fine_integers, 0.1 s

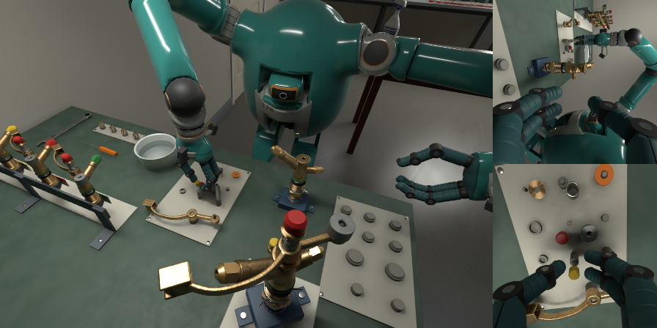R 524 -95 69, -2 0 -100, 9 100 0, 21, tips 0 -20 145, 12 19 147, -12 19 146. L 450 332 200, -4 -94 -34, -10 -34 94, 30, tips 0 24 145, 12 -23 146, -12 -23 146. Base. Camera 881 174 537, -67 -27 -69, -39 92 2
52422,-9535,6928,-1355,-31233,27,2146,0,-1961,14511,1152,1913,14677,-1151,1877,14648,45000,33188,19955,19171,-1202,282,3018,0,2436,14550,1152,-2279,14641,-1151,-2306,14627,0,0,0

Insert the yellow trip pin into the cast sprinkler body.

52421,-9536,6966,-1356,-31234,26,1984,0,-1615,14559,1152,1905,14682,-1152,1633,14696,44999,33188,19963,19172,-1203,284,3044,0,2412,14545,1151,-2294,14637,-1151,-2293,14633,1,0,0
